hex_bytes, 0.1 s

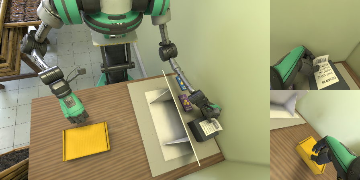R -167 602 134, 10 99 -14, 57 -17 -81, 10, tips 15 34 124, 21 59 125, 4 59 125, -12 60 122, -27 62 110. L 531 661 133, 30 76 -58, -93 8 -37, 4, tips 15 -32 124, 16 -59 125, 6 -44 73, -10 -40 65, -22 -39 58. Base. Camera 1606, 11 91 41, 99 -12 0

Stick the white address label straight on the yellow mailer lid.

800800800800800800E428008008008008008008008008008008008008008008008057F480B81E7DB81EF6380180D8158027DE8188017F48077FE80080F7F2800803800800800
